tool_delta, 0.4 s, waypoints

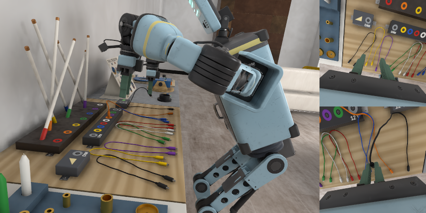R -29 277 1253, -1 100 0, 4 0 100, 11. L -100 177 757, -9 100 0, 7 1 100, 42. Base. Camera 421, 2 27 96, 100 -9 0

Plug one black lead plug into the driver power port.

R576482505499536501489 L500500500 B500500500
